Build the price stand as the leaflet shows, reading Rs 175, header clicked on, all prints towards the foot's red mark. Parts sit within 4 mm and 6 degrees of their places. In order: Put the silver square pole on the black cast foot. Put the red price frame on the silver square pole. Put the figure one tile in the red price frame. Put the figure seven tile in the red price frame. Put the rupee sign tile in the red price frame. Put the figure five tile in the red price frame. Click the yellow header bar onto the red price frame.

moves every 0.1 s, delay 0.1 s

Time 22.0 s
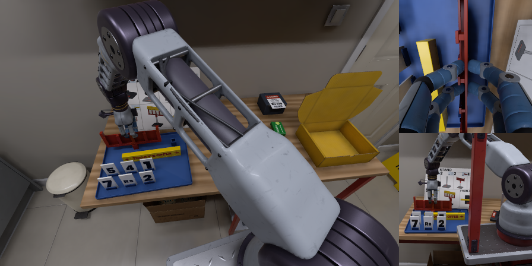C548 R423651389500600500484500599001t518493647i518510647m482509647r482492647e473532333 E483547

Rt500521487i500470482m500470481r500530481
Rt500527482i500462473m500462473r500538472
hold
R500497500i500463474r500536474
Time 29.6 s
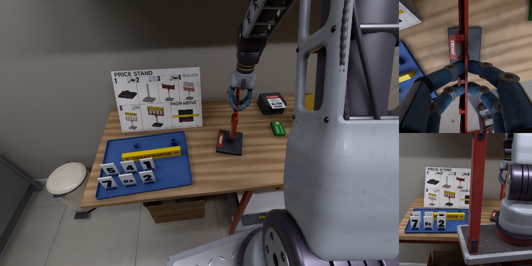C548 R537615394500600500599500483000t518494646i518508645m482508646r482494646e538489324 E483547

hold
Rt500500499i500500499m500500499r500500499
Rt500498499i500502499m500502499r500498499
Rt500492500i500506500m500506500r500493500
Rt500491500i500509500m500508500r500491500
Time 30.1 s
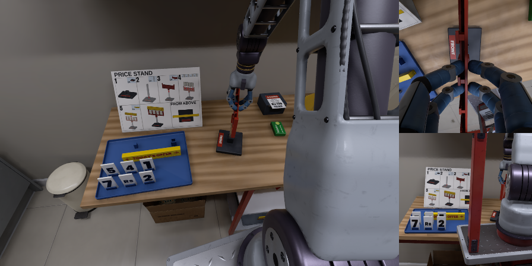C548 R537615394500600500599500483003t518492646i518511646m482510646r482491646e538489324 E483547

Rt500494501i500506501m500505501r500493501
R500499500i500502501r500497501
R500491500i500499501
R499482500500499500500
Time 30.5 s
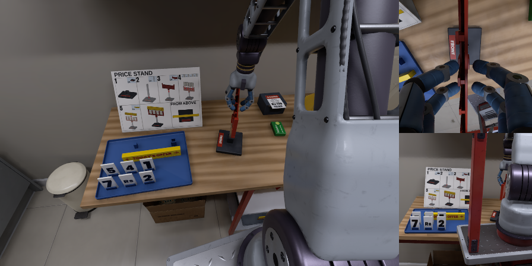C548 R537615394500600500599500483019t518484646i518518646m482517646r482483646e538489324 E483547

R494474497500496500500
R486474494500491500500
R471488488500483500500
R458507483500476500500
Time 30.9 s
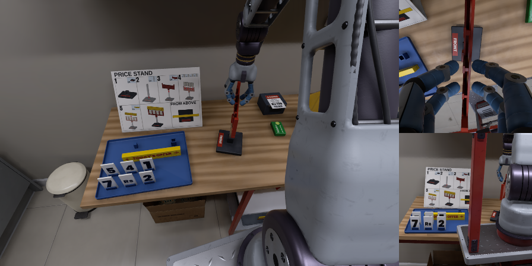C548 R535606393500600501599500489017t518484647i518517647m482517647r482483647e537485319 E483547

R452519480500472500500
R452520479500471500500
R451520480500471500500
R450519480500471500500
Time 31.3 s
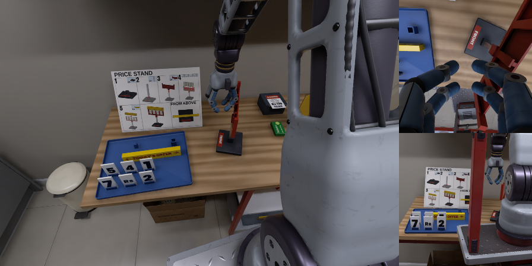C548 R516611385500600501596500526017t518484647i518517647m482517647r482483647e528484317 E483547

R451519479500471501500
R451519479500470501500
R452520479499471500500
R451520480499471500500
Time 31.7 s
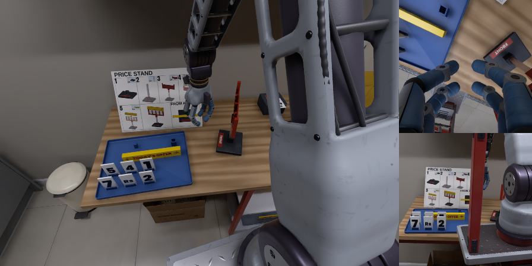C548 R496619377500600501577500564017t518484647i518517647m482517647r482483647e518487317 E483547

R451519480500471501500
R451519479500471501500
R451519479500471501500
R451520480500471500500
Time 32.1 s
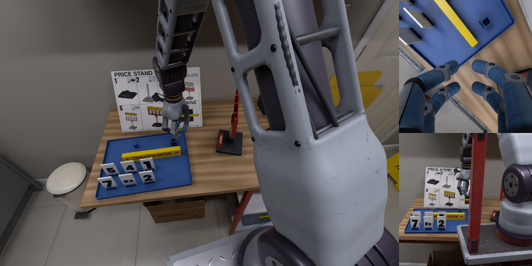C548 R475627368500600500544500590017t518484647i518517647m482517647r482483647e505491318 E483547

R452520480500471500500
R452519481500472501500
R458518482500475501500
R465517485500479501500
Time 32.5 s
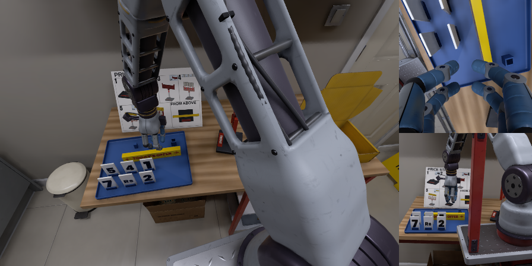C548 R455635360500600500504500600017t518484647i518517647m482517647r482483647e491497317 E483547

R478517490500486501500
R489517495500493500500
R497512499
hold
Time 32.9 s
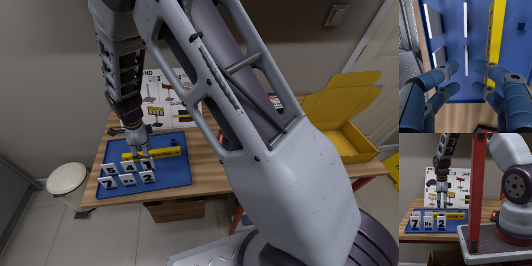C548 R445643356500600500482500598017t518484647i518517647m482517647r482483647e483503317 E483547

hold
hold
R500507500t500501500i500498500m500499500r500502500
R499514500500501501500t500502499i500496499m500497499r500504499
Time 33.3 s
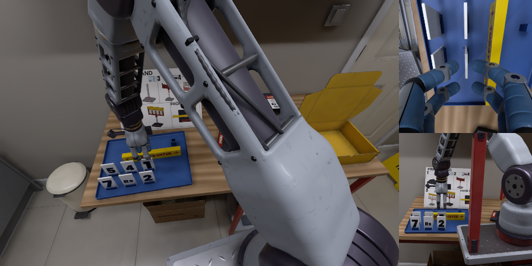C548 R445644356500600500482500598017t518484647i518517647m482517647r482483647e482504317 E483547

R499519500t500506498i500491497m500491497r500509497
R499519500t500501500i500499500m500499500r500502500
R500518500t500499501i500502501r500498501
R500514500
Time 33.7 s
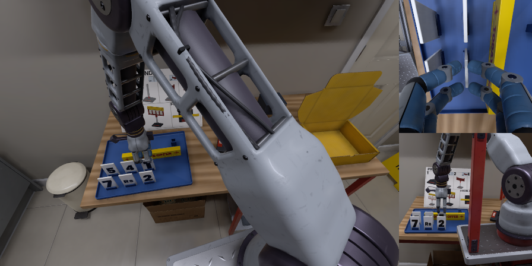C548 R444652356499600500483500599009t518487646i518512646m482512645r482489646e480508320 E483547

hold
R500502500
R500500500r500499500
hold
Rt500502500i500498500m500499500r500502500
Rt500505500i500495500m500496500r500505500
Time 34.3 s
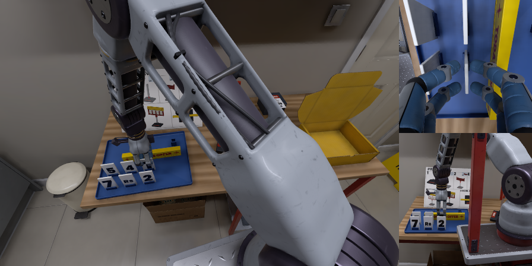C548 R444654356499600500483500599013t518486647i518514647m482515646r482485647e479511321 E483547

Rr500505500
Rt500505500i500495500m500496500r500505500
Rt500505500i500495500m500496500r500505500
Rt500503500i500499500m500496500r500505500
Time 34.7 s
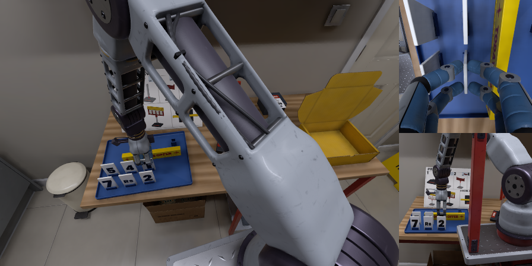C548 R444654356499600500483500599004t518491647i518510647m482511646r482490647e479511321 E483547

Rt500501499i500497499m500499500r500502499
Rt500511494i500482491m500484492r500516491
Rt500522488i500468480m500470482r500530481
Rt500528482i500461472m500462473r500537473
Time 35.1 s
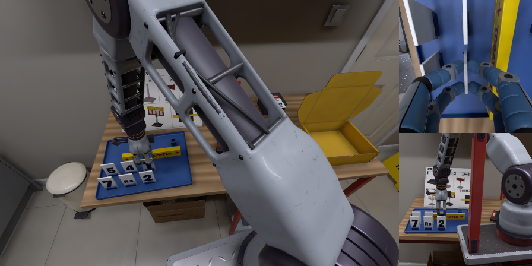C548 R444654356499600500483500599001t518492646i518509647m482509647r482493646e479511321 E483547

R500499500t500527483m500463474
R500496500m500464475
R500492500r500536475
R500487500
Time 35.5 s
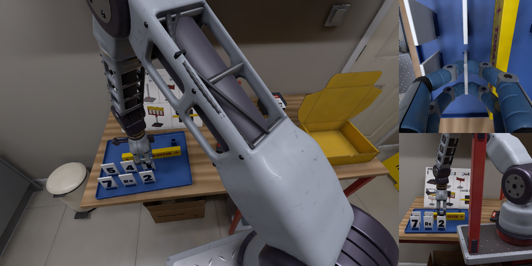C548 R444654356499600500483500599000t518494646i518508646m482508645r482494645e479510321 E483547

R500484500
R500480500
R501476502500501500500
R510472505499506499500
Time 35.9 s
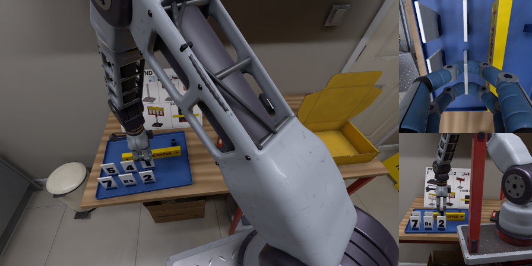C548 R444647356499600500483499599000t518494646i518508646m482508646r482494646e481506319 E483547

R520469510499512500500
R531470516500519500500
R539472519500523500500
R542473521500525499500
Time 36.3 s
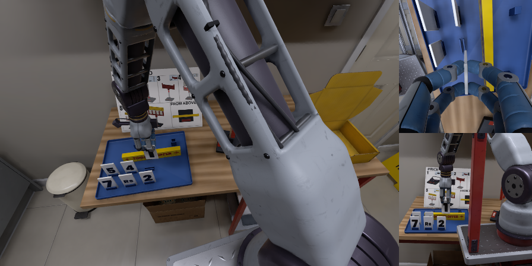C548 R452635360499600500499500600000t518494646i518508646m482508646r482494646e490498317 E483547

R543473521500526499500
R543473521500526499500
R543473522500526500500
R542473521501525500500
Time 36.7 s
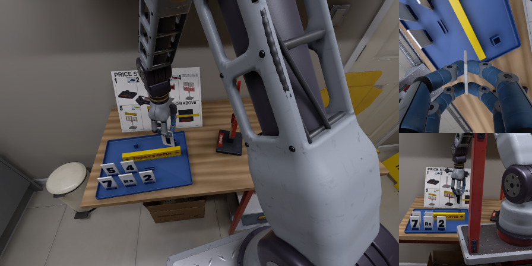C548 R470624368500600500535500594000t518494646i518508646m482508646r482494645e503490316 E483547

R543473521501525499500
R543473521500525499500
R543473522500526499500
R542473522500526499500
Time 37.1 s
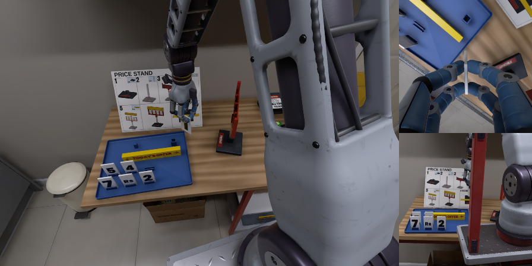C548 R488613377500600501566499575000t518494646i518508646m482508646r482494645e515485314 E483547

R542473521500526499500
R542474521500525499500
R543473521500525499500
R543473522500525499500
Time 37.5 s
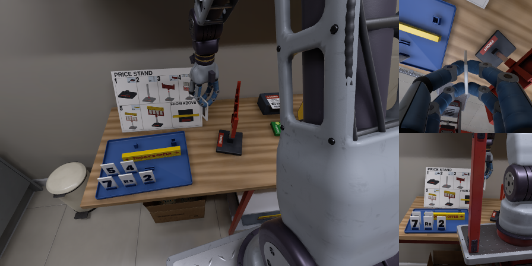C548 R505602386501600501589499546000t518494646i518508646m482508646r482494645e524482313 E483547

R543473522500526500500
R542474521500525500500
R541475520500524499500
R536477518500522499500
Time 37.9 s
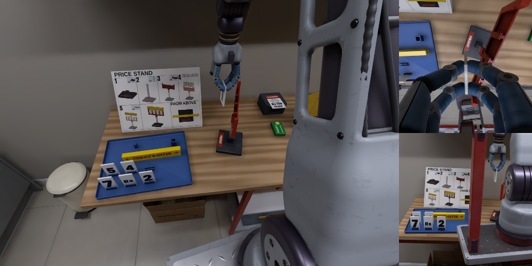C548 R523590394501600500599499511000t518494646i518508646m482508646r482494645e532481313 E483547

R530482516500519499500
R521494511500513499500
R513505506500507499500
hold
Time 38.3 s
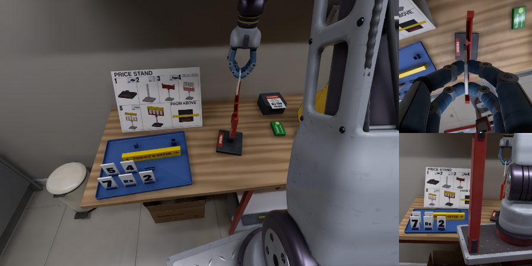C548 R536583401502600500599498484000t518494646i518508646m482508646r482494645e537482315 E483547

R502503501
hold
R500500500
hold
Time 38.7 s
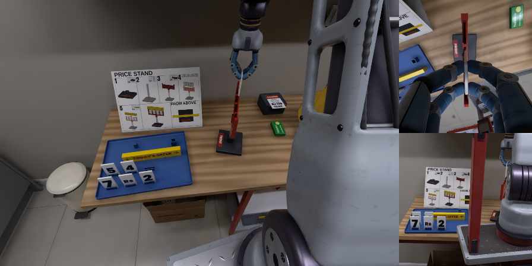C548 R537585401502600500598498482000t518494646i518508646m482508646r482494645e538483316 E483547

R500502500501501500500m500463474r500535476
R501505500
R501506499501500501500
R500506499
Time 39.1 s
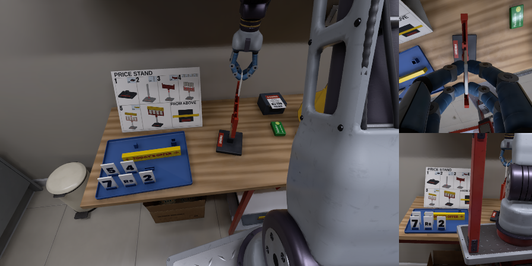C548 R537586401502600501598498481000t518494646i518508646m482508645r482494646e538483316 E483547

R500506500
R500506500
R500506500
R500506500
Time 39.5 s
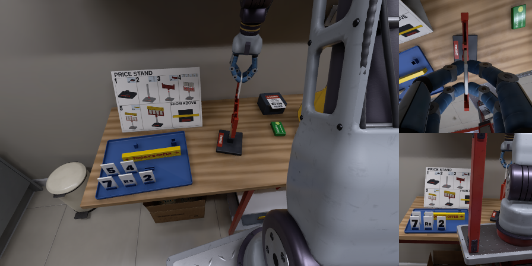C548 R537589401501600501598499482000t518494646i518508646m482508645r482494646e538483316 E483547

R500506500
R500505500
R500505500
R500506500
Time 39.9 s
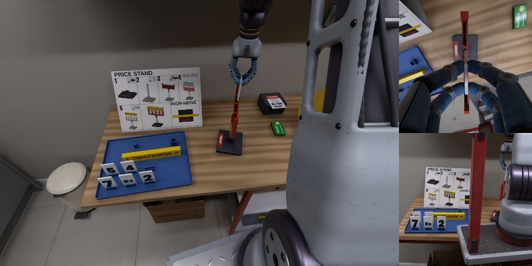C548 R537591401501600501598499482000t518494646i518508646m482508645r482494646e538484317 E483547

R500505500
R500505500
R500505500
R500505500
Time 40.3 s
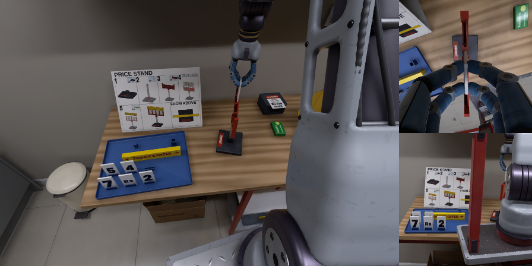C548 R537593401501600501598499482000t518494646i518508646m482508645r482494646e538485318 E483547

R500505500
R500505500
hold
R500501500
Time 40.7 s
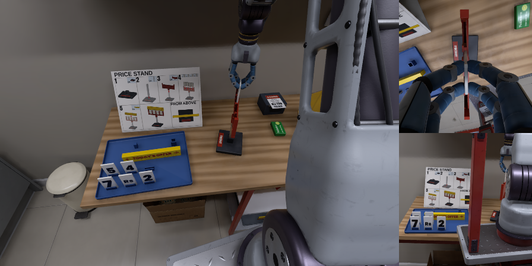C548 R537595401501600501598499482000t518494646i518508646m482508645r482494646e538485319 E483547

hold
hold
R500508500
R500516500
R500522500500501499500
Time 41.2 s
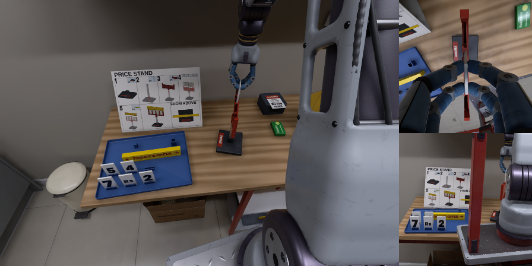C548 R537596401501600501598499482000t518494646i518508646m482508645r482494646e538486320 E483547

R500522500
R500520500500500500500
R500516500
R500511500
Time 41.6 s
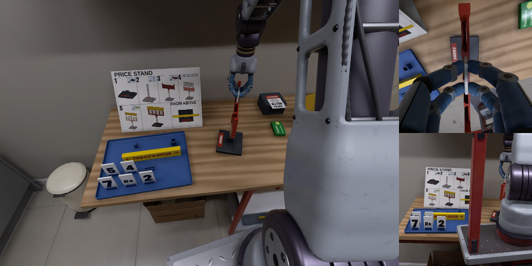C548 R537605401502600501598498481000t518494646i518508646m482508645r482494646e538488324 E483547

R500507500
hold
hold
hold
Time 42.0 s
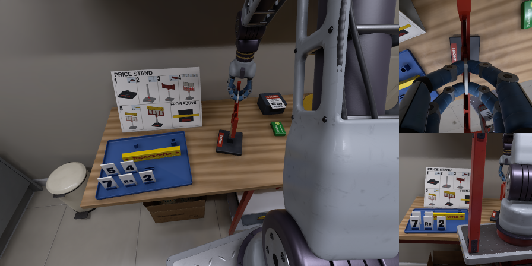C548 R537609401502600501598499481000t518494646i518508646m482508645r482494646e538490325 E483547

R500501500t500514493i500478488m500479489r500519490
Rt500501500i500499500m500499500r500501500
Rt500499500i500501500m500501500r500499500
hold
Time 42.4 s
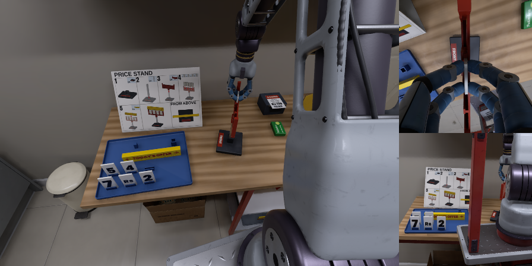C548 R537609401502600501598499481001t518492646i518510647m482509646r482492646e538490325 E483547

Rt500500499i500500499r500500499
Rt500499499m500500499
Rt500495500i500504500m500504500r500495500
Rt500492500i500507500m500508500r500492500
Rr500492501
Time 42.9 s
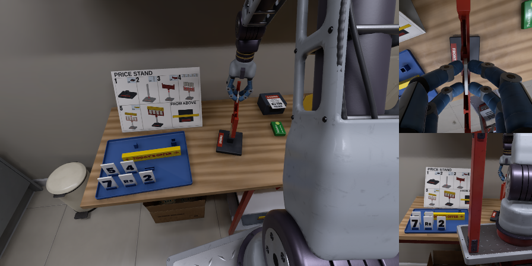C548 R537609401502600501598499481008t518488646i518512646m482512646r482489646e538490325 E483547

Ri500503501m500503501r500495501
R500494500t500499501i500501501r500498501
R500486500
R497477498500499500500i500500499
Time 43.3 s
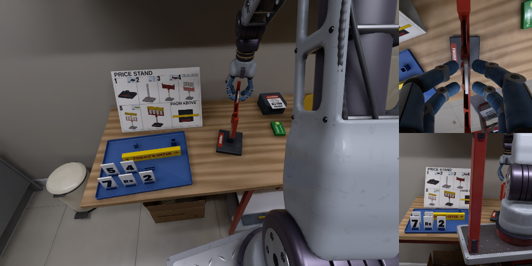C548 R537607401502600501598499481018t518483646i518517647m482517647r482483647e538489325 E483547

R491472496500496500500
R480479490500491500500
R466496482500485500500
R456511476500481500500
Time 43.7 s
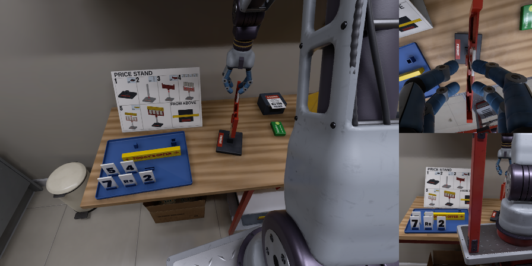C548 R532599398502600502599499490018t518483647i518517646m482517647r482483647e536485319 E483547

R452516475500479500500
R452516475499479500500
R453516475499479501500
R453516475500480501500
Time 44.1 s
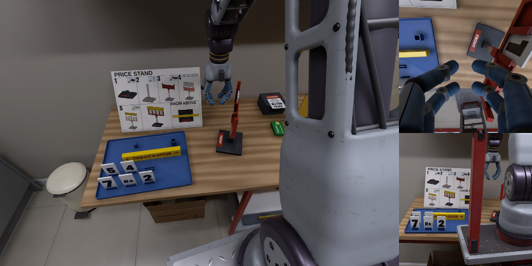C548 R512605388502600502598498519018t518483647i518517646m482517647r482483647e528483316 E483547

R453516475500480501500
R453516475500480500500
R454516475499479500500
R453516475499479501500
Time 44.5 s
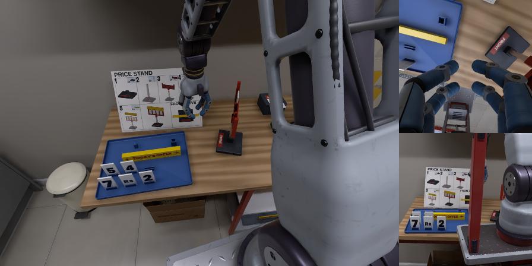C548 R493611378501600502588498547018t518483647i518517646m482517647r482483647e519484314 E483547

R453516475499480501500
R453516475500480501500
R453516475500479500500
R453516475500479500500
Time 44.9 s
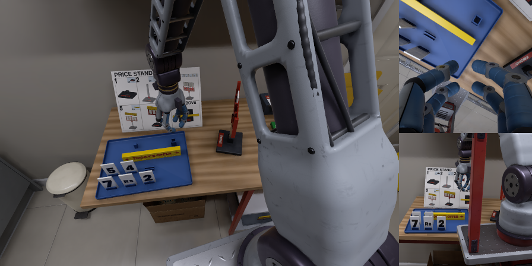C548 R473618368500600501571499571018t518483647i518517646m482517647r482483647e508486312 E483547

R453516475499480501500
R453516475499480501500
R453516476500480501500
R453516475500479501500
